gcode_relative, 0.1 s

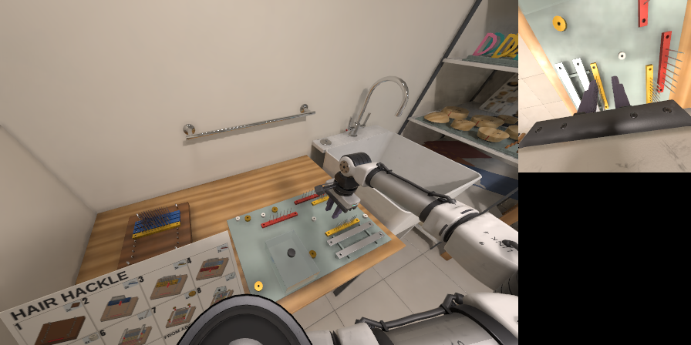R 581 -351 885, 1 1 -100, 98 21 1, 26. Base. Camera 252 -15 1418, 74 -14 -66, -18 -98 0

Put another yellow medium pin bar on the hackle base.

G91 G1 X-3.1 Y-18.5 Z-5.2
